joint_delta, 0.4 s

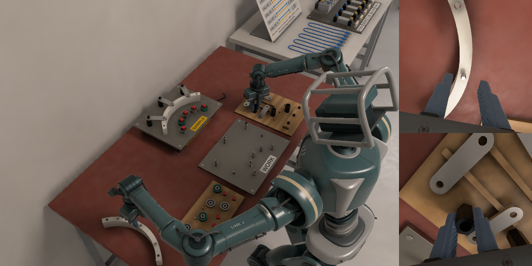R joints 108 33 -125 79 -69 69 -123, 547 -230 29, 0 0 -100, -34 -94 0, 22. L joints 100 77 -100 80 -88 90 -168, 435 538 69, 0 1 -100, 18 -98 -1, 35. Torso joints 381. Base. Camera -215 813 1239, 51 -45 -74, -69 -72 -3

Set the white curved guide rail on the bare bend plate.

R559479519526530548564479 L449502483498501433504500 B500500500
